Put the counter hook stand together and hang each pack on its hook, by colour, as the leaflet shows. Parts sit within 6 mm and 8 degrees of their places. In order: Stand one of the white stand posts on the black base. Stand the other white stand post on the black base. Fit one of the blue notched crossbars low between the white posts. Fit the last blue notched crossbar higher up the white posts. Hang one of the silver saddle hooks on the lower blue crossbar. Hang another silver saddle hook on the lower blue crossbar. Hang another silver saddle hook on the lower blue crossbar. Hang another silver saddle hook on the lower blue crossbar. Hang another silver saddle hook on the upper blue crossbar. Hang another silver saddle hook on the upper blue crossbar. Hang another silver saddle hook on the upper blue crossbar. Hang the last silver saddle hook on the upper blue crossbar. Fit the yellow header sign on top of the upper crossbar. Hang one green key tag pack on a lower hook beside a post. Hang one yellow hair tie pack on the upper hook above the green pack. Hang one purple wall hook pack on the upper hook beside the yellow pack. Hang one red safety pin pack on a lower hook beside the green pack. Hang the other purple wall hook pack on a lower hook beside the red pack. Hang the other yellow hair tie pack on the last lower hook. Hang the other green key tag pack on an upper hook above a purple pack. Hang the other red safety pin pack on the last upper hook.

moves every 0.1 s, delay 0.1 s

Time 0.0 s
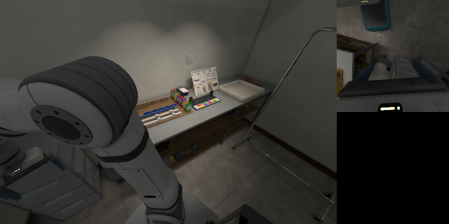C538 R387609293500600500437500422110e473518285 E449538

hold
B500500498
B500500493
B500500485
B500500474
R500500501 B500500464
B499500455
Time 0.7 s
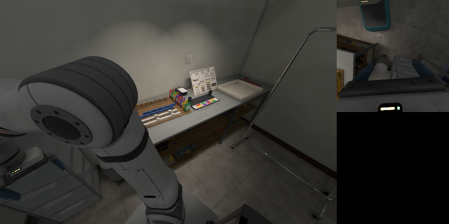C538 R387609293500600500437500422110e473518285 E449538

B500500445
B499499435
R500500501 B499499426
R501500501 B500499417
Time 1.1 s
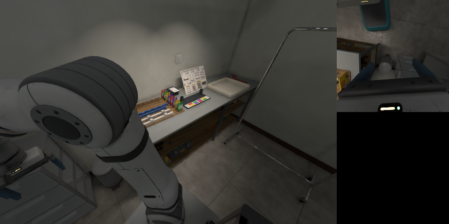C538 R387609294500600500437500422110e473518285 E449538

B501498411
B500498403
B499499396
B500497389
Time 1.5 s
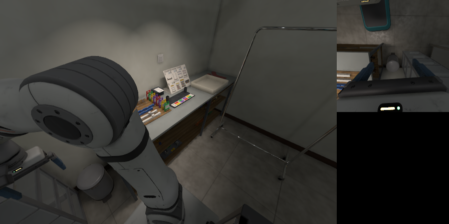C538 R387609294501600500437500422110e474518285 E449538

R500500503 B500496386
R499501503500501500500 B498498380
B498495379
B502490385
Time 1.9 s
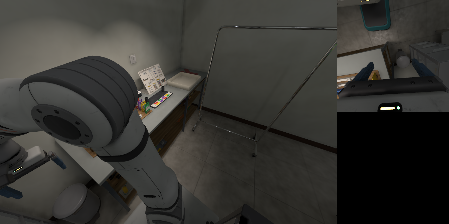C538 R387609294501600500437500423110e474518285 E449538

B500493382
B499494378
B502488385
R500500508499500500500 B501488387
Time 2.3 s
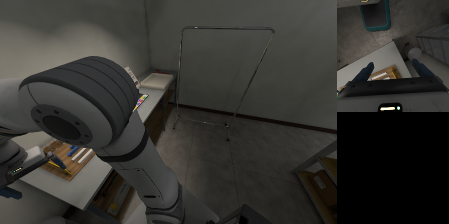C538 R387609294501600500436501423110e474518288 E449538

B497491383
B501485390
B502482398
B500487399
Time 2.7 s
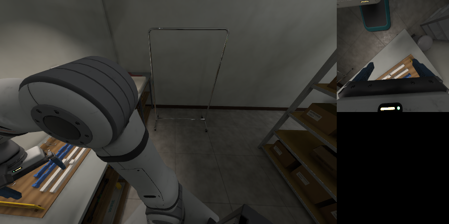C538 R387609295500600501437501423110e473518287 E449538

B501484401
B505479422
B501483431
R500499491 B501482430
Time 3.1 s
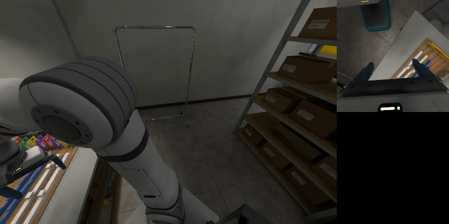C538 R387609294500600500437500423110e473518286 E449538

B501478443
R500501506 B498479445
B497479443
B499476452
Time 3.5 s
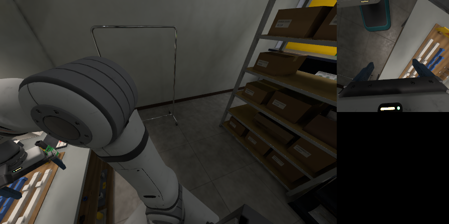C538 R387609294501600500437500423110e474518284 E449538

B499477461
B498477472
B498476482
R501500500500499500500 B499476489
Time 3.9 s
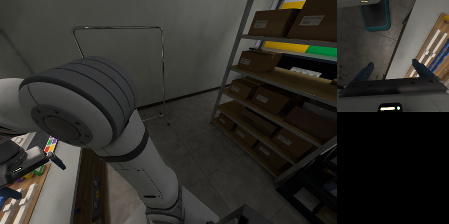C538 R387609294501600500437500423110e474518286 E449538

B503476492
B509476498
B517476507
B523477515
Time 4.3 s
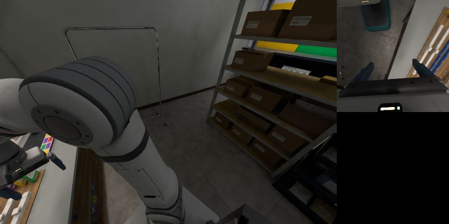C538 R387609294500600500437500422110e473518286 E449538

R499500499 B529478517
B535478518
B540479518
B544480518
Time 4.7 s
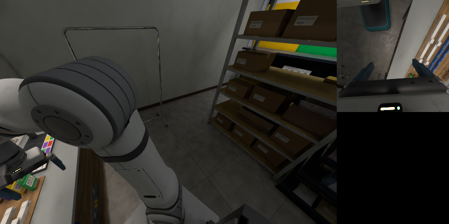C538 R387609294500600500437500422110e472518287 E449538

B548480518
B550481518
B551482518
B552483518
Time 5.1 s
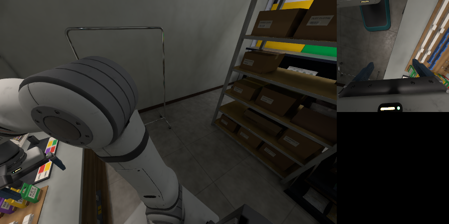C538 R387609294500600500437500422110e474518285 E449538

B552483519
B550484519
B547485519
R500500499 B543485519
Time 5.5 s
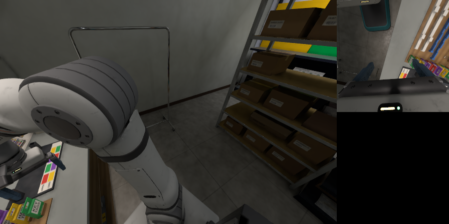C538 R387609293501600500437500422110e474518285 E449538

B539486519
B534486519
B528486519
B521487519
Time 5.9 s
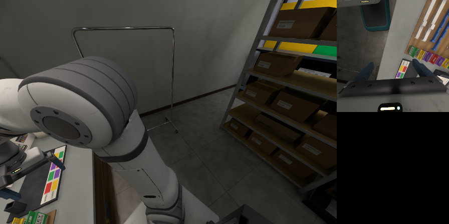C538 R387609293501600500437500422110e474518285 E449538

B514487519
B507487519
B501487521
B499487525
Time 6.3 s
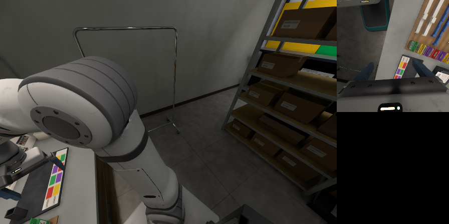C538 R387609293501600500437500422110e473518285 E449538

R501499499 B499488530
B500488541
B501488553
B502489568
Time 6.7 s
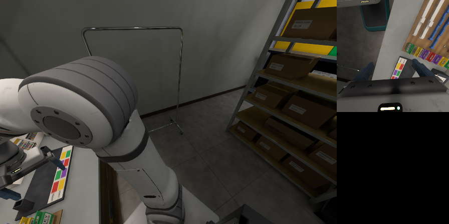C538 R387609293501600500437500422110e474518285 E449538

R499501499 B503489582
R500500498 B504490594
B506491606
B507492617
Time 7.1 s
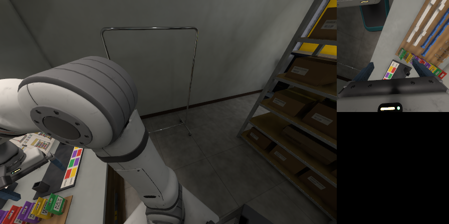C538 R387609293501600500437500422110e473518285 E449538

R500500499 B508493626
B509494631
B510496633
R499500499500499500500 B510496635
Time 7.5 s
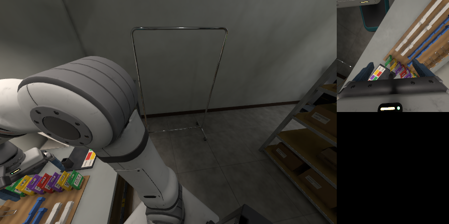C538 R387609293501600500437500422110e473518285 E449538

B511497634
B512499628
B511499623
R501500501 B508498614
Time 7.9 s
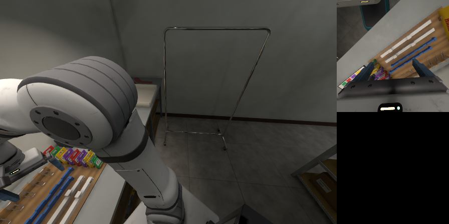C538 R387609293501600500438500422110e474518285 E449538

B509502600
B508502585
R498502501 B505500570
R505497502500501501500 B504501558
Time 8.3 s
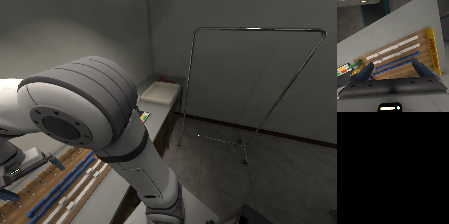C538 R387610293501600500438501422110e475518285 E449538

B504504542
B502503529
R502500502
hold
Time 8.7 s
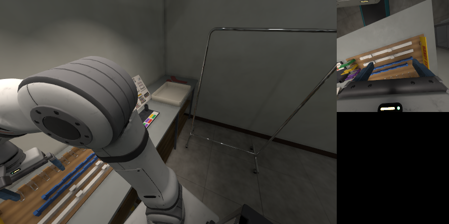C538 R387609293501600500437500422110e474518285 E449538

hold
R499500501
hold
hold
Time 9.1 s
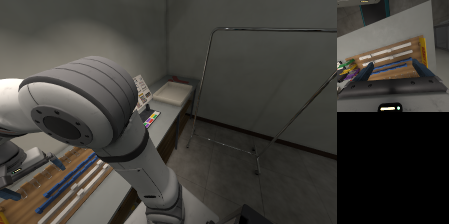C538 R387609293500600500437500422110e474518285 E449538

hold
hold
R500500500
hold
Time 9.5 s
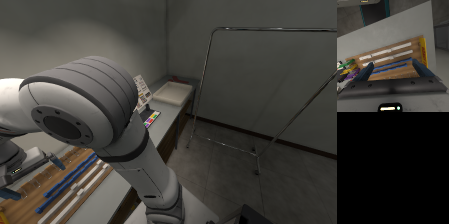C538 R387609293500600500437500422110e474518285 E449538

B500500500 E505500
E526502
E558505
E590508
E610510
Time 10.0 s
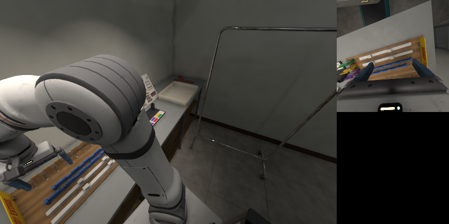C538 R393609303500600500431500428110e478518287 E454539

E612510
E593508
E560505
hold
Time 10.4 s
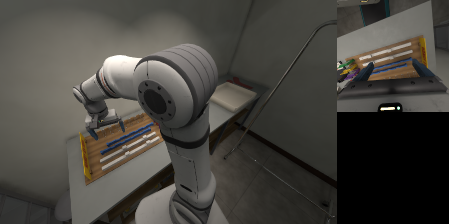C540 R428608339500600500408500460110e501517291 E477541

hold
hold
hold
hold
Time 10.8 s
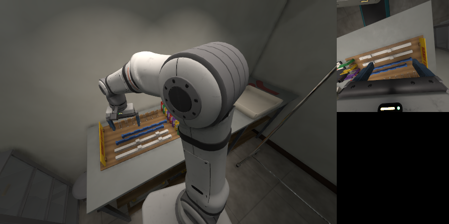C541 R445608348500600500403500475110e510517290 E486541

hold
R500504500499503500500
R500508501498506501500
R500514502496510502500
R501518502495513503460
R500521501494516503460
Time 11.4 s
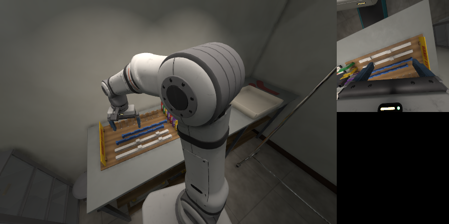C541 R445611349499600497401498483110e509517292 E486541

R500522502494517503460
R500522502493517503460
R500522503494517503460
R500523503494517503460
